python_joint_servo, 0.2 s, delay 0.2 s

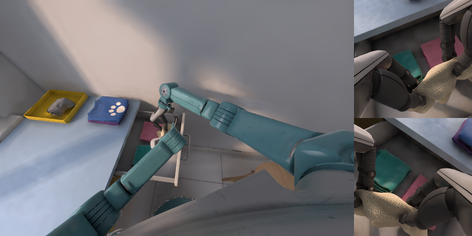R joints 59 8 -50 49 64 -79 -37, 513 -75 702, -39 -18 -90, 30 90 -31, 6, tips 16 31 126, 22 51 126, 4 52 126. L joints 34 -8 -64 82 -8 -103 141, 429 -61 702, 23 -38 -90, -30 -90 31, 2, tips 15 -32 126, 22 -50 126, 3 -48 127. Torso joints 249. Base. Head -20 54. Camera 160 -25 1293, 55 -20 -81, -34 -94 0
right.servo_j([1.030, 0.132, -0.881, 0.850, 1.126, -1.374, -0.653])
right.gripper.move(0.006)
right.move_thumb(0.016, 0.031, 0.126)
right.move_index(0.022, 0.051, 0.126)
right.move_middle(0.004, 0.052, 0.126)
left.servo_j([0.599, -0.141, -1.110, 1.436, -0.137, -1.793, 2.463])
left.gripper.move(0.002)
left.move_thumb(0.015, -0.032, 0.126)
left.move_index(0.022, -0.050, 0.126)
left.move_middle(0.003, -0.048, 0.127)
torso.move(0.249)
base.move(0.000, 0.000, 0.000)
head.move(-0.351, 0.951)

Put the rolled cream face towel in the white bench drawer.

right.servo_j([1.007, 0.124, -0.888, 0.848, 1.116, -1.350, -0.653])
right.gripper.move(0.000)
right.move_thumb(0.017, 0.048, 0.121)
right.move_index(0.020, 0.040, 0.122)
right.move_middle(0.004, 0.047, 0.124)
left.servo_j([0.600, -0.104, -1.151, 1.447, -0.106, -1.774, 2.506])
left.gripper.move(0.000)
left.move_thumb(0.016, -0.051, 0.120)
left.move_index(0.020, -0.040, 0.122)
left.move_middle(0.004, -0.042, 0.124)
